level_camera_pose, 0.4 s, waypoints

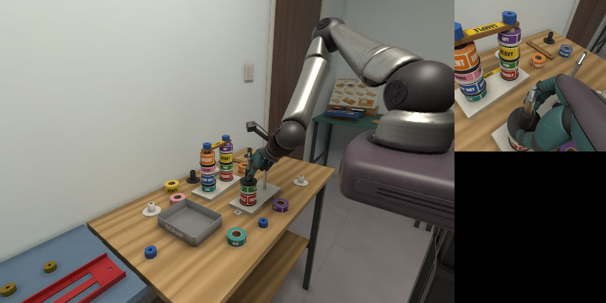R 76 353 725, -46 88 7, 15 0 99, 38, tips 15 20 125, 24 73 125, 6 73 125, -10 41 63, -22 40 57. Base. Camera 1283, 0 35 94, 100 0 0
R519588431454588507515500599038t500500500i500500500m500500500r500500500l500500500 B500500500

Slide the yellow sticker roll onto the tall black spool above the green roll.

R514568433454588512526500597068t500485500i500515500m500515500r500499503l501500502
